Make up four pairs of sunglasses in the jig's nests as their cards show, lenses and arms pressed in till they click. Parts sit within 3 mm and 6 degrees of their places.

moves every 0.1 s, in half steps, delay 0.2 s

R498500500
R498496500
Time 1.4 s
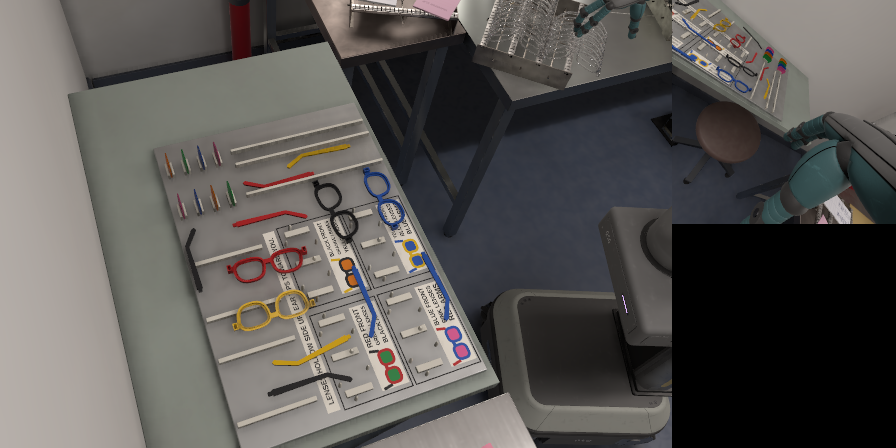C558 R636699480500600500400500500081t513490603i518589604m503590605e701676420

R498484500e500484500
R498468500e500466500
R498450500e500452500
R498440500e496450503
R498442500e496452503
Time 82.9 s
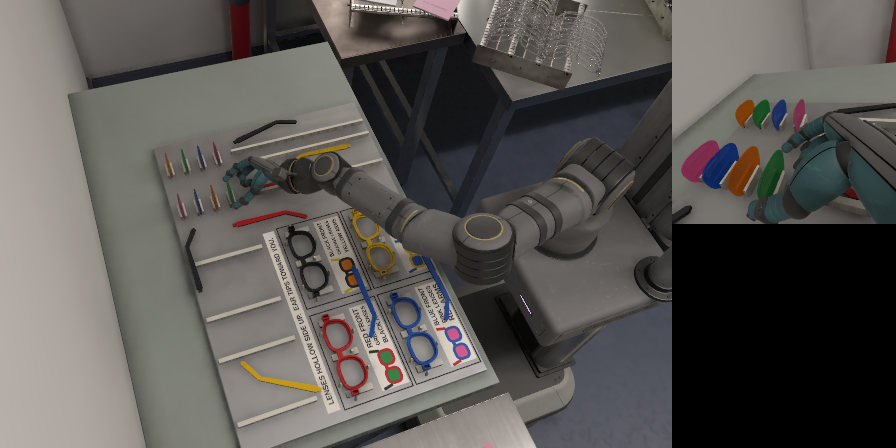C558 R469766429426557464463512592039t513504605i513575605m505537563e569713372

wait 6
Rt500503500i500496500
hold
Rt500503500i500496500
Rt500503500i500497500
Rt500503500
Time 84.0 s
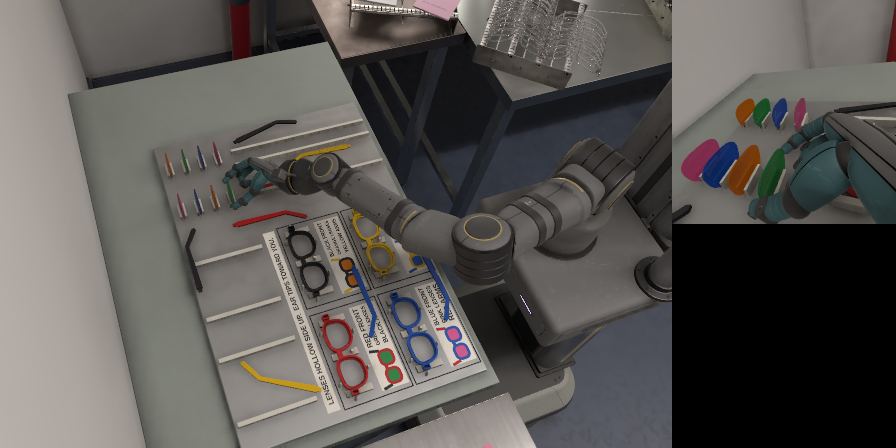C558 R469766429426557464463512592035t513506605i513571605m505537563e569713372

Rt500499500i500499500
Rt500499500i500499500m500500499
Ri500498500
R502492500m500500498
R502478498t500501500
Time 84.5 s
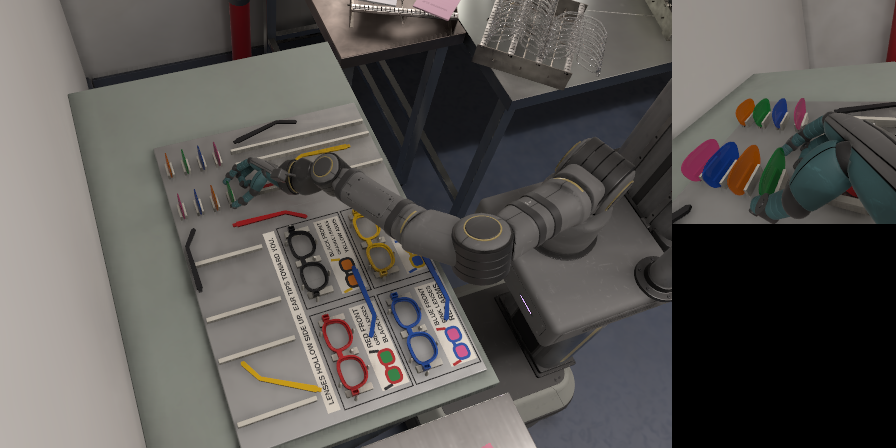C558 R469766429426557464463512592033t513507605i513569605m505537562e569713372

R508460487503500495500
R519446467504500489500
R538442442509500482500
R552448419512498476500e564392470
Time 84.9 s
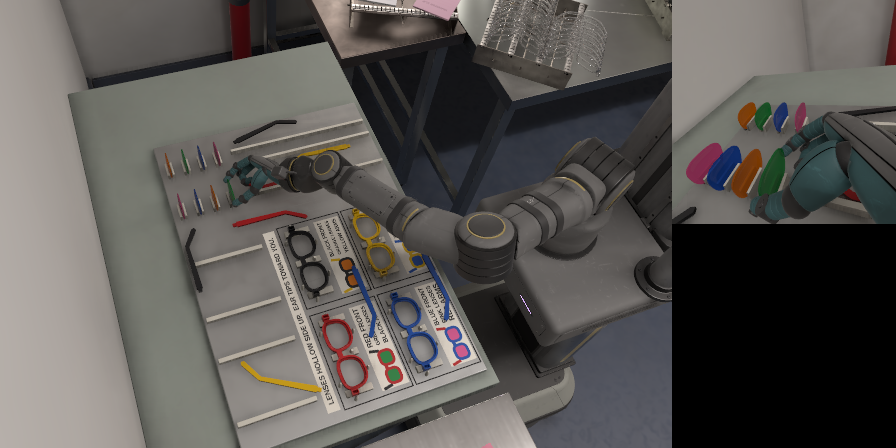C558 R470762427427559464464511592033t513507605i513568605m505537561e571706370

R562460405514498472500e575390476
R563468399514498472500e580426467
R565474397516496471500e585484444
R565480397517498469500
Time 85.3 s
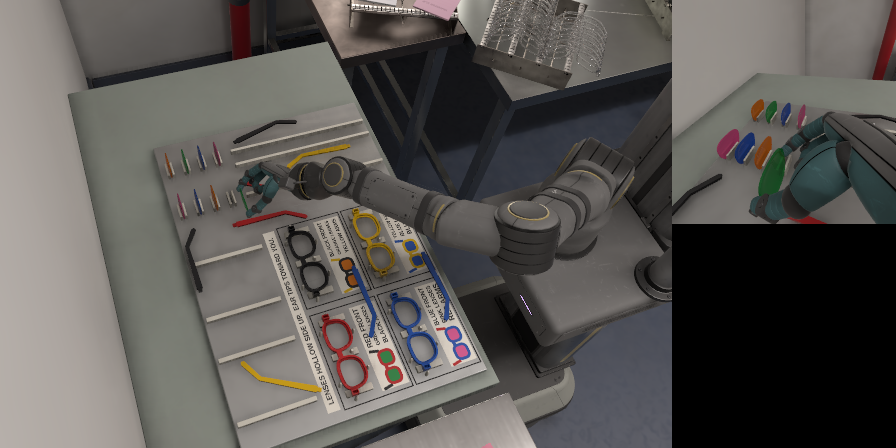C558 R480753413437571469465510593033t513507605i513568605m505537561e584688365

R569486396517500469500
R569492396517500469500
R569498394517500469500
R568504392517498467500e560544469
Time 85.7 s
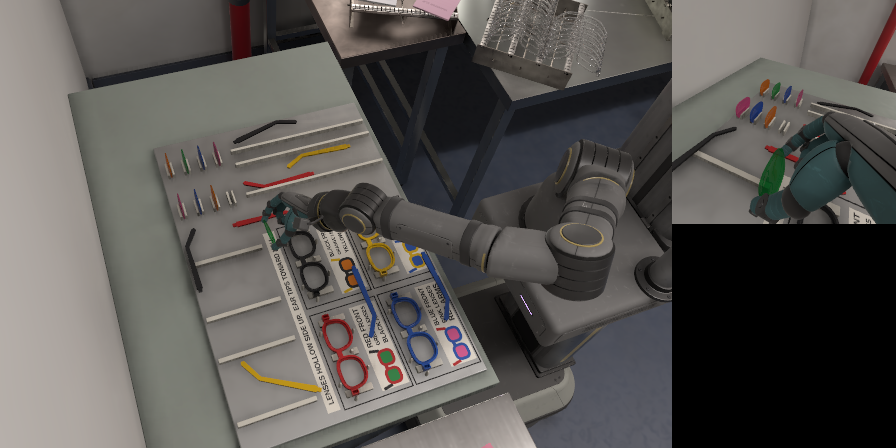C558 R492750394452584476465507593033t513507605i513568605m505537561e599695353

R568510392515498467500e551540476
R566516393515498467500
R567524395516498469500
R565532397516498469500
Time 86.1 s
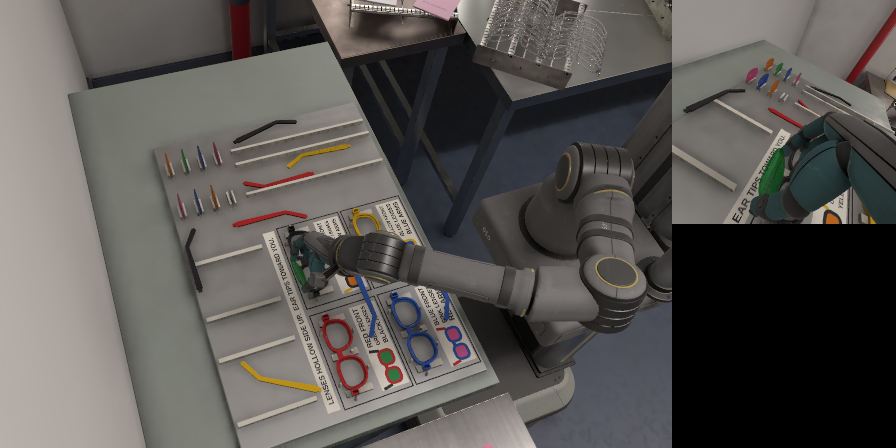C558 R504751377467593483465504594033t513507605i513568605m505537561e608700349

R565536399516498469500
R563536399516498469500
R557530410514500472500
R546522428511500478500e490518500
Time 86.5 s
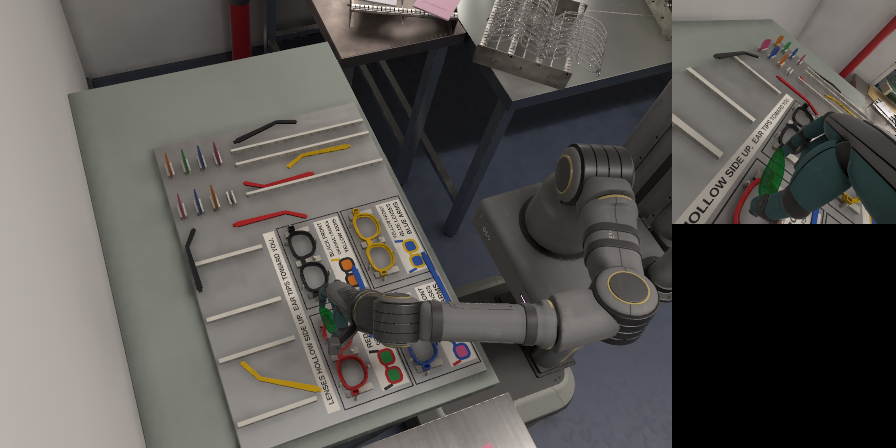C558 R516756358486599493464502593033t513507605i513568605m505537561e613705347

R529512453506500485500e488512500
R515508477e492508499
R505502493e498500500
Re502504500
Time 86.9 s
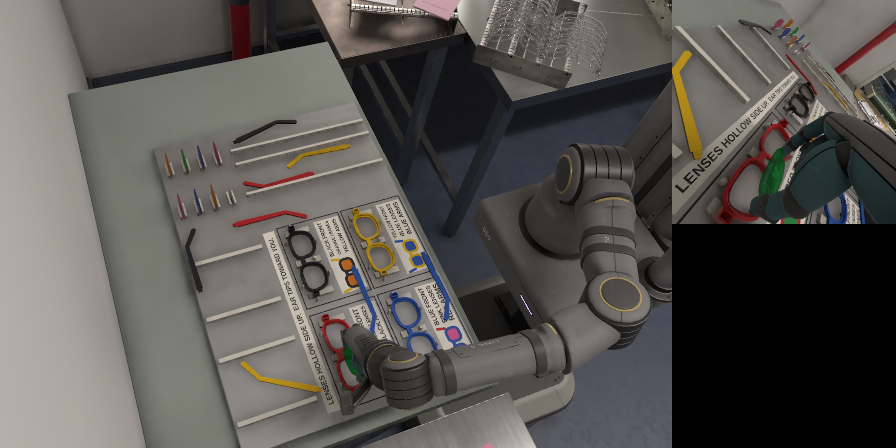C558 R526761343501600501464499593033t513507605i513568605m505537561e611708347

hold
hold
hold
hold
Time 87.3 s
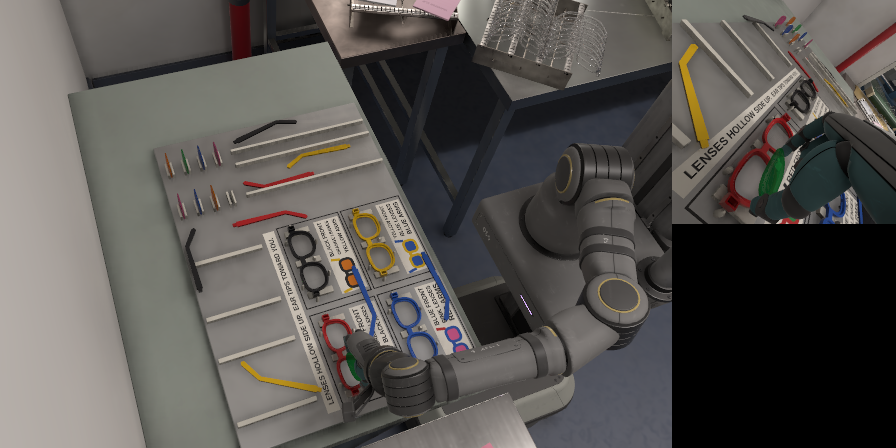C558 R527761343501600501464500593033t513507605i513568605m505537561e611709347

hold
R497500505
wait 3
R496504501499500494500
R494510499500500490500
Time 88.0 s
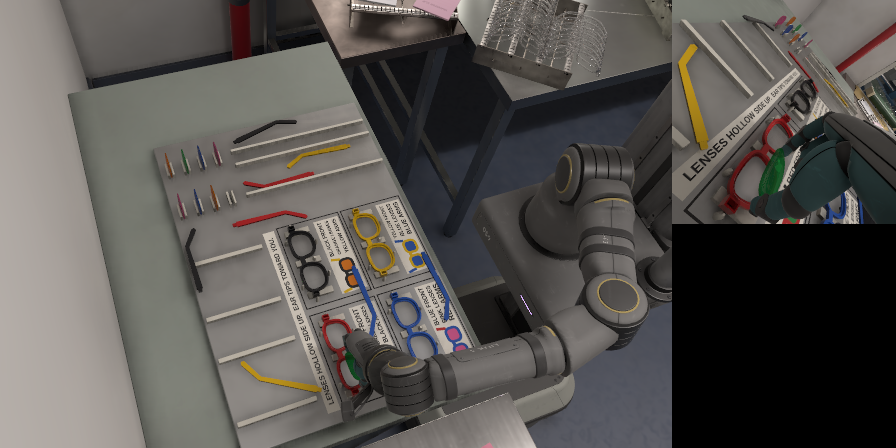C558 R527761343501600501464500593033t513507605i513568605m505537561e611709347

R494516501500500490500
R496516501
R500514502
R503510504
